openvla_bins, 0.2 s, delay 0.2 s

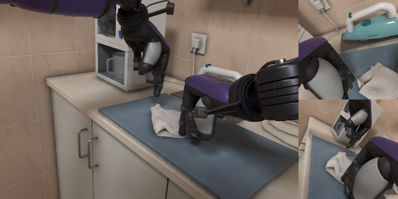R 101 85 696, -24 69 68, -17 -72 68, 0, tips 37 77 141, 30 82 217, 11 76 130, -17 70 116, -39 68 105. L 22 -30 849, 1 97 23, -42 21 -88, 0, tips 36 -77 140, 30 -84 218, 11 -76 130, -18 -70 116, -39 -68 105. Camera 1204, 7 -93 -37

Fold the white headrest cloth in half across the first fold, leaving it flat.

128 128 128 128 128 128 0 128 128 128 128 129 128 128 128 128 128 128 128 128 128 128 128 128 128 128 128 128 0 128 128 128 128 128 128 128 128 128 128 128 128 128 128 128
